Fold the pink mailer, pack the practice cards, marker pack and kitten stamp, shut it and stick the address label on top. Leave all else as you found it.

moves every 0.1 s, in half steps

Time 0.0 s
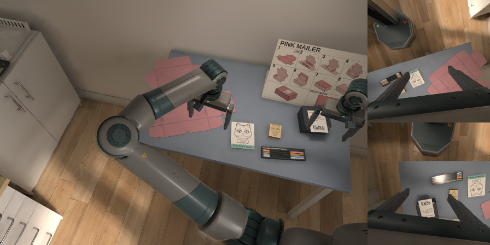C559 R636752384500600500408500540128e700695329 L519731388500600500408500540128e454658332

R501498498 L502498497
B500502500
B499507501
R499498497 L498498499 B498513502
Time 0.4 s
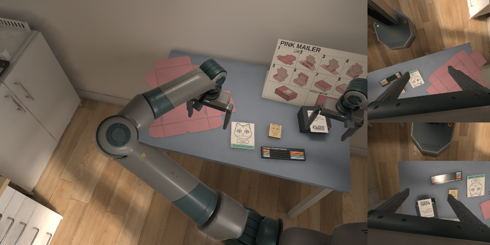C559 R634753385500600500408500540128e698695329 L517731388500600500408500540128e453658332

B497520503
B496527505
B494534506
B494539506
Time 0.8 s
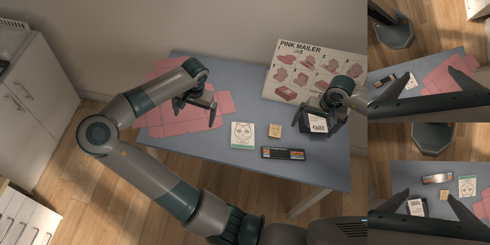C559 R620752389500600500408500539128e686695334 L502731391500600500408500539128e441658333

B493545507
B492550508
B491554508
B491557509
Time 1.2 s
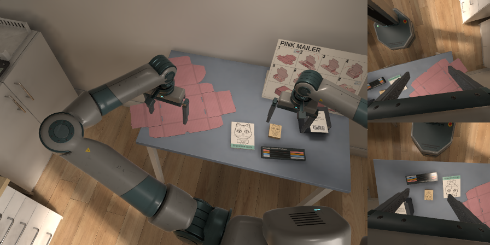C559 R594752395500600500407500536128e664695341 L477731394500600500407500536128e418658335

B490561510
B490564510
B490566511
B490568511
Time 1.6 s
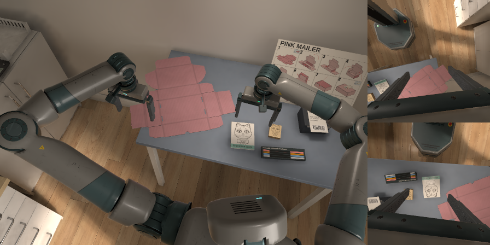C559 R562752402500600500406500533128e634695350 L445731398500600500406500533128e389658337

B489569511
B489568511
B489567511
L503496495 B489566511
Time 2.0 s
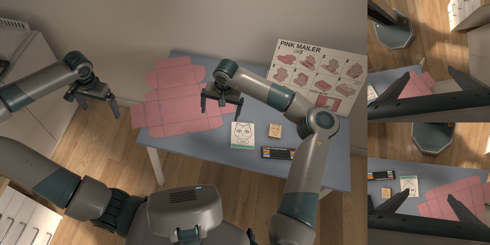C559 R528752409500600500405500530128e602695359 L411731400500600500405500530128e357658338

B490564510
B491561510
B491557509
B491554509
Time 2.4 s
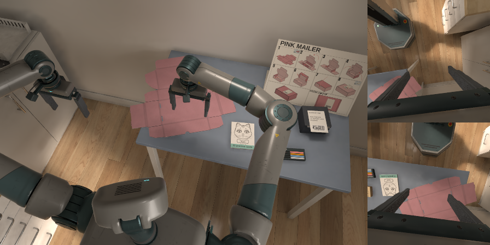C559 R498753414500600500404500527128e572695366 L381731402500600500404500528128e328658338

B492549508
B493544507
B494538506
B495533505
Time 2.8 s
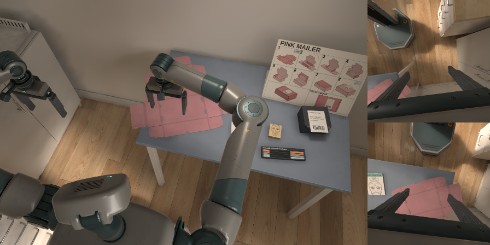C559 R476752416500600500403500525128e550695371 L360731402500600500403500526128e307658337

B496527504
B497520503
B498513502
B499506501
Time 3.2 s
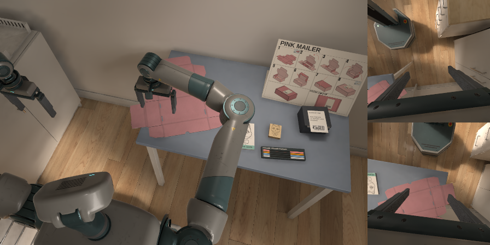C559 R468752417500600500403500525128e540695373 L351731402500600500403500525128e297658337

hold
hold
hold
hold
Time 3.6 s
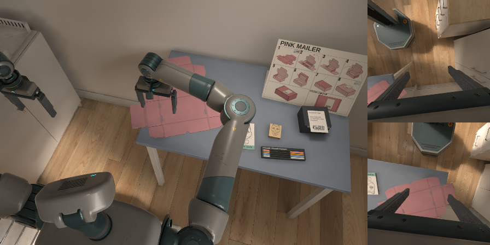C559 R468752417500600500403500525128e540695373 L352731402500600500403500525128e297658337

hold
L501498498
R504498498 L504498500503500499500
L504502505506500499500
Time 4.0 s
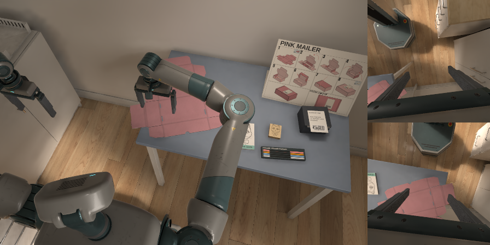C559 R468752417500600500403500525128e540695373 L351731403500600500403500525128e297658337

L504506512507502497500
L503510521510502495500e496508502
L505512529513504494500e494510501
L506514535519504493500e494512498
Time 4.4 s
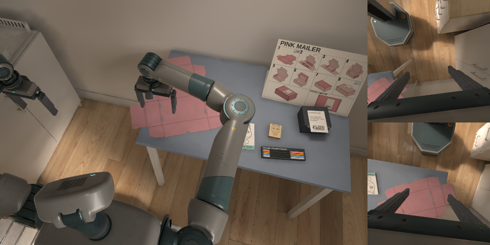C559 R468752417500600500403500525128e540695373 L352733406503600506403501526128e296660337

L509514541522506492500e491518499
L511516550525506490500e487524499
L512516555528508490500e486528500
L515516562532508487500e482532498
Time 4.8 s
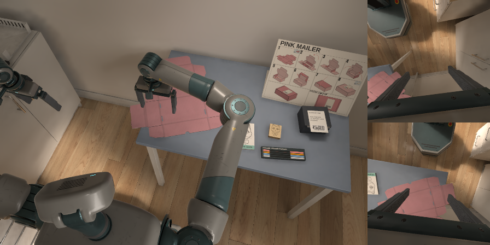C559 R468752417500600500403500525128e540695373 L353736415509598519405502530128e294663336

L520514565535510487500e484534499
L524510570537512486500e480536494
L528508571543516485500e482542495
L535502572546518484500e479548496
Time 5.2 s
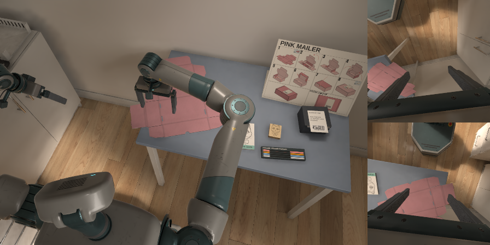C559 R468752417500600500403500525128e540695373 L357739426518591538407503537128e291668335

L541496569547520483500e479550496
L547490568550522482500e479552496
L557482563551526480500e481556500
L564474555553530480500e481560500
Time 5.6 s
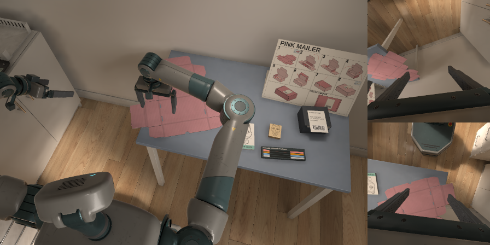C559 R468752417500600500403500525128e540695373 L364738438533576557413501549128e288676334

L573466545556532479500e481564500
L580456535559534478500e481568500
L584444525565538480500e483572501
L582430517570540483500e483580501
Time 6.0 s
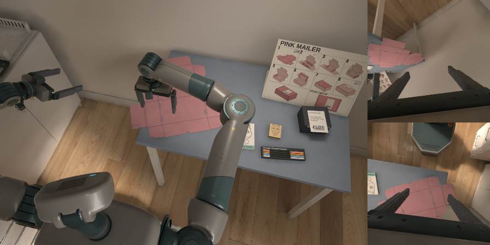C559 R468752417500600500403500525128e540695373 L377731444552550569424491564128e285686334

L568418513578540490500e488584504
L553414510581536500500e487580501
L541416507581532507500e493578507
L534422503580528513500
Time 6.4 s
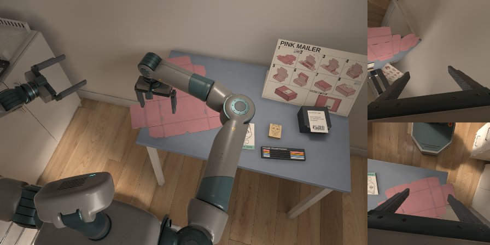C559 R468752417500600500403500525128e540695373 L385718446567519572438461568128e283698334

L535428497577526516500
L541436488578526519500
L549444479577528521500
L557452470578528524500
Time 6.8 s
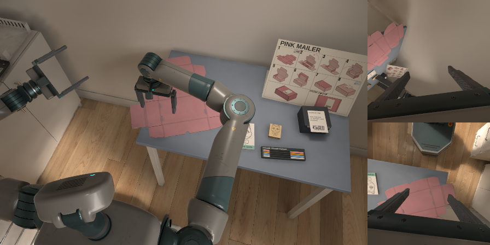C559 R468752417500600500403500525128e540695373 L391708445576497564453428552128e284708337

L565462461575530527500
L574474455576530530500e519550545
L578486448575532531500e524542551
L583498444574534533500e526536555
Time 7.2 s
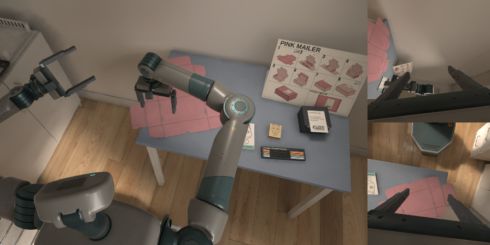C559 R468752417500600500403500525128e540695373 L403704439587487547474406523128e286716343

L584510440573534535500e530532557
L584522440572536536500e532524561
L582532439571536538500e534514562
L578542441569536540500e535508563
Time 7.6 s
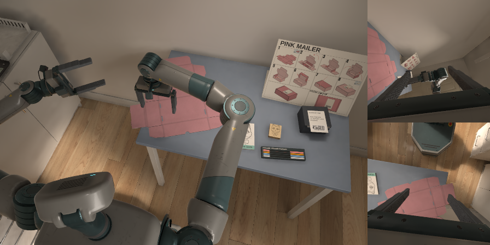C559 R468752417500600500403500525128e540695373 L416707430597492524495401486128e291720352

L573552445567536540500e535506560
L566560449566536542500e538498563
L558566459563534543500e538492560
L549570465562534544500e535488556
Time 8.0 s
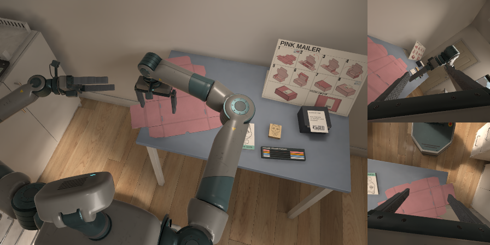C559 R468752417500600500403500525128e540695373 L426717422599509505510413451128e296720361

L539574473559532545500e536482554
L529574481557532544500e536480552
L520574491555530545500e535476549
L513572499550528544500e535472546
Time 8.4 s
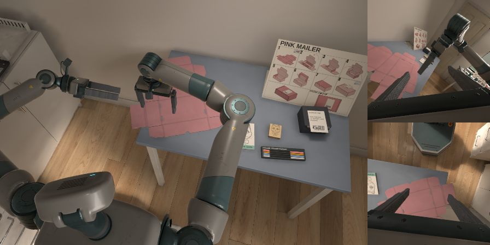C559 R468752417500600500403500525128e540695373 L431729420594533494518437424128e301717369

L505568508547526545500e534468543
L496562514546524544500e532466539
Re497502501 L491556518542524541500e533464538
L485550524541522540500e529466536
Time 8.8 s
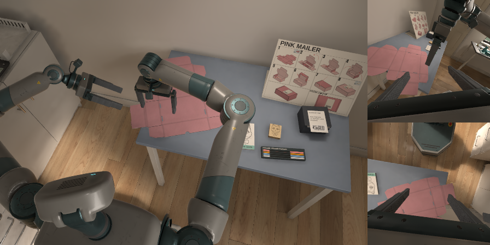C559 R468753417500600500403500525128e540695373 L430740422583555493518462409128e306711375

L483540527537518538500e530468531
L479534529534516536500e526468526
L477528528529514533500e522468521
L477524528527512529500e520468517
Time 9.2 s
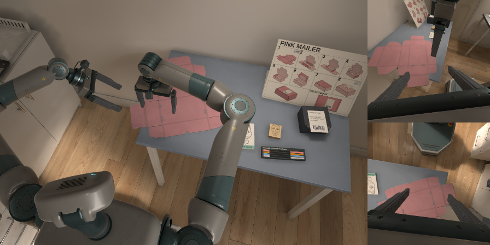C559 R468752417500600500403500525128e540695373 L427746427570571498514483403128e310706379

L478518526523510527500
L479514525521508523500
L482508521518508521500
L485506516514506516500
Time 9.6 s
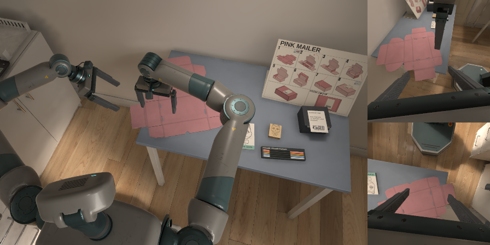C559 R468752417500600500403500525128e540695373 L424748431561579503511496401128e312702381

L490504512510504514500
hold
L498500503
L500498500
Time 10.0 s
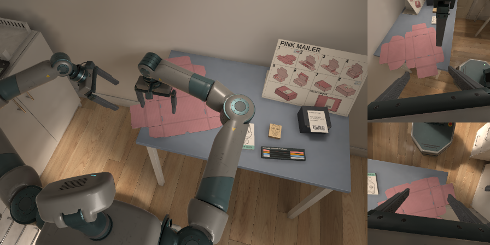C559 R468752417500600500403500525128e540695373 L422749433557582505510499400128e313701382

L501498498502500501500
hold
hold
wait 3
L503494495
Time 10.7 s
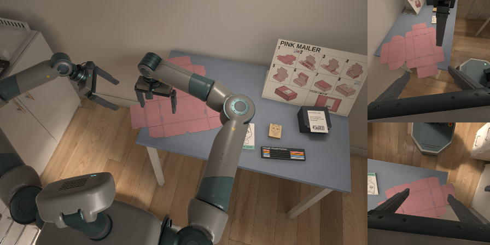C559 R468752417500600500403500525128e540695373 L422749433557582505510500400128e313701382

hold
hold
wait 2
R502500497 L499500497
R502510497e497514501 L499510497e502514504
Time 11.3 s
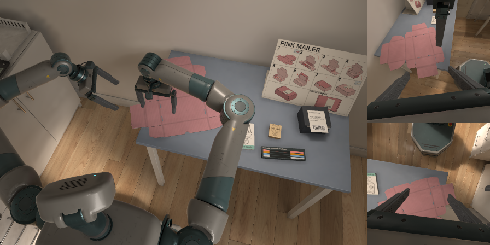C559 R468753417500600500403500525128e540695373 L423749433557582505510500400128e313701382

R502526497e496530502 L499526497e503530502
R501546498e496550502 L502544497e503548502
R501560498e496562502 L501560498e502560504
R501566498e498566503 L501566498e505564503
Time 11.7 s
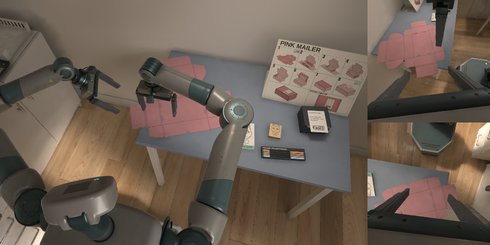C559 R468760417500600500403500525128e540701373 L422756433557582505510500400128e313707382

R499562497e499562502 L502562497e502560501
R501558498e497560501 L502558497e503560502
R501554498e497560501 L502554497e503560502
R501556498e497562501 L501556498e503562502
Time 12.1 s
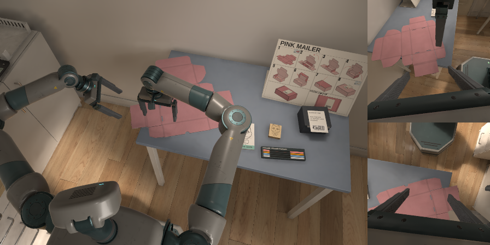C559 R468770417500600500403500525128e540711373 L422766432557582505510500400128e313717382

R501558498e497564501 L501556498e503562502
R502552497e497560501 L501550498e505560503
R502536497e497548501 L501536498e505548503
hold
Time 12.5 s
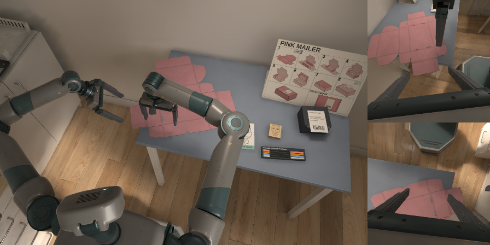C559 R468778417500600500403500525128e540720373 L422774433557582505510500400128e313726382

hold
L502500497
hold
hold
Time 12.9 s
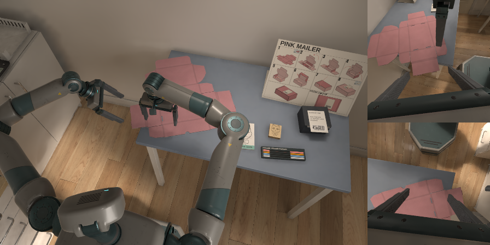C559 R468778417500600500403500525128e540721373 L423775433557582505510500400128e313727382

R510506514499524509460 L536512518500500500460
R522510528496550517460 L571524538500500500460
R534514543494570525460 L600534555500500500460
R539514551494576527460 L612538562500500500460
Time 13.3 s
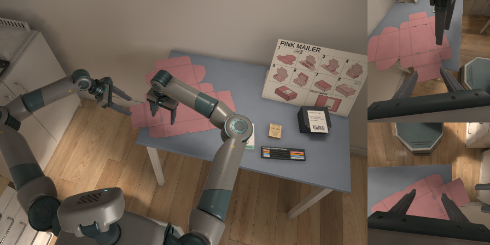C559 R471780422491600499413493549072e543724372 L433779439557582505509499400059e321728388

R539514551494578527460 L614538563500500500460
R537512550494578527463 L612536562503500499473
R536512552494580527500 L612536562503500499500e616514560
R538512553496580528500 L614536563
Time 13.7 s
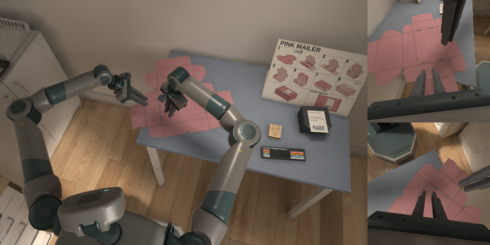C559 R477782431476597502444485581020e550730369 L451785449557582504509499400020e338730399

R538512555496580528500 L613538565
R541512555496580528500 L608540562
R540512556494578527500 L579544544
R540512556494578527500 L544546524
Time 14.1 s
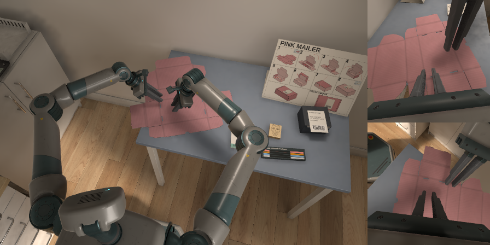C559 R483785440465593512487482598020e557735365 L467792459557582504508499400020e357734406

R540512556494578527500 L515542507
R540510556494580527500 L502534501
R543510556494580527500 L500526500
R544512557496580528500 L501522498
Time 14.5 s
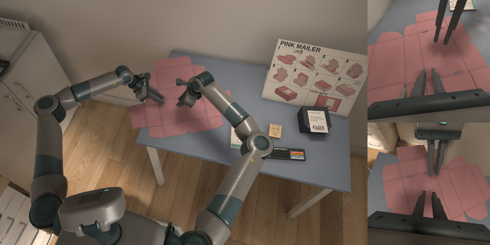C559 R489787449460588526533487594020e562739362 L467797459557582505509500400020e359737407

R546512558496580528500 L500518500
R546512558497578527500 L499514497
R553514565497566524500e505516496
R557520570498552518500
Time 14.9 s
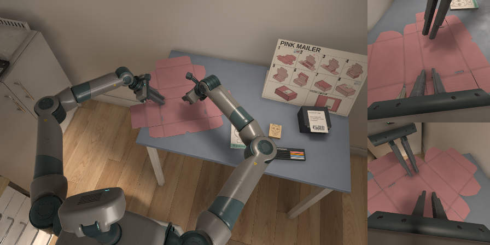C559 R497789460461583540568497573020e566743359 L468799459558582506509500400020e359738407

R544532554498534511500
R525542531
R510540511
R503532502
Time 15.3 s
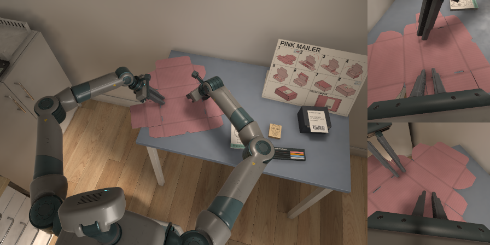C559 R502795465463582543576500565020e565746360 L468799459558581505509500400020e359738407

R501526498
R501522498
R501518498
R500514500
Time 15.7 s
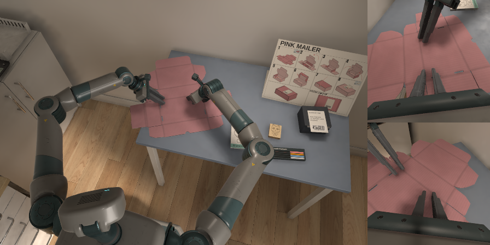C559 R502799465463582544576500565020e565748359 L468799459558581506509500400020e359738407

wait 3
R499510497 L499510497
R498510499 L498512499
R496512500500496500500 L494512501
R491510499500490500500 L490512505
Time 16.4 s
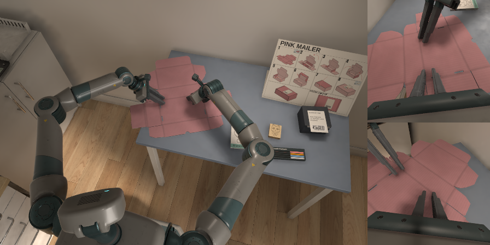C559 R502799465463582544576500565020e565748359 L468799459558581506509500400020e359739407

R481512500498488499500 L479512510
R474512500498486499500 L471512515
R469512492498484499500 L466512512
R469512482498484499500 L466512502
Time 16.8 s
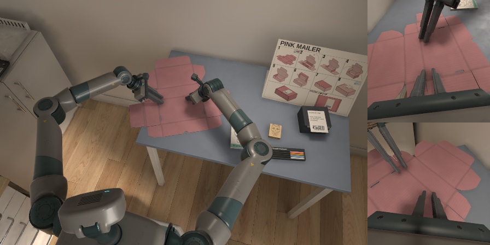C559 R500799465460582542572499569019e563749360 L466799460558581505509500400020e357739407

R473512468498484499500 L470512491
R478512460497484501500 L476512482
R483512453497484501500 L480512475
R487512449497484501500 L485512471
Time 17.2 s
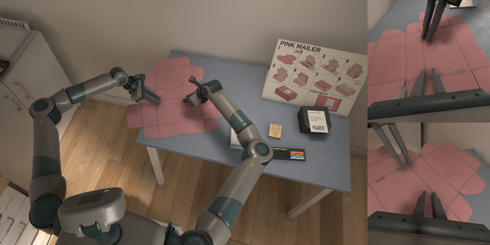C559 R496799461456581539565499576019e565750359 L462799459558581506509501400020e353739405

R490512449498484499500 L489512469
R493512448497484498500 L492512469
R494512446497484498500 L493512467
R497512446497484498500 L496512466e492496497
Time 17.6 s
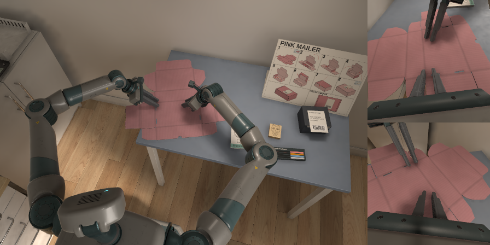C559 R495799454454581535559499581019e568750356 L460799455558581507509501400021e350739404

R497512446497484501500 L497512465
R497512446497484501500 L497512465
R497512446498484499500 L499510464
R497512446497482498500 L499510464
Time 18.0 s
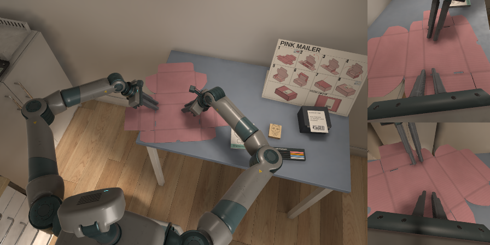C559 R494799446451581531553499585019e572751353 L460799451558581506509501400021e348737404

R498512444497484498500 L499510464
R498512444497484498500 L498510466
R498512444497484498500 L500510467
R498512444497484498500 L499512464
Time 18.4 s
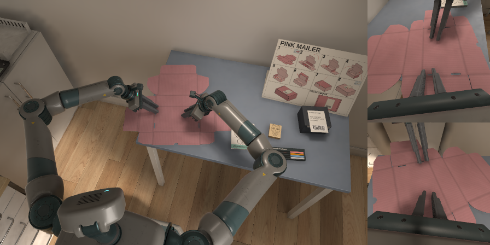C559 R494799439449581527546499589019e576752349 L460799446558581507509501400021e346736403

R497512446498484499500 L499512464
R495512445498482499500 L499512464
R496512443497482501500 L502510463
R496512443496482500500 L503510462
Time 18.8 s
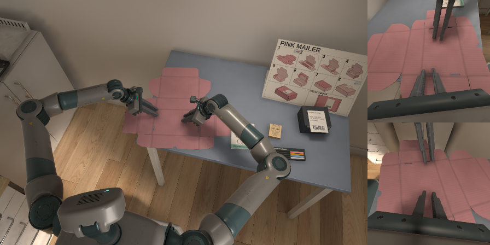C559 R494799431447581523538499593019e579752346 L460799441558581507509502400021e344736402

R496512443496484500500 L502510463
R495512445497484498500 L503510462
R495512445498484499500 L503510462
R494512446498484499500 L502508463
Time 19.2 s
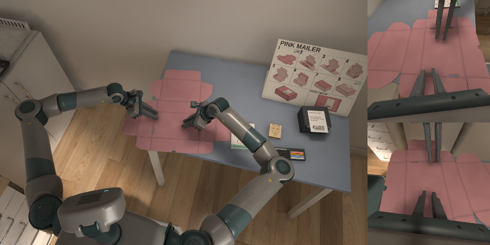C559 R494799423445581518530499595019e581753343 L460799437558581507509502400021e342736401

R496512457 L502492471
R497512472e503506495 L501472477498502503500e502476501
R498512484497496498500e498498503 L492446461506506513500
L482430439516510522540
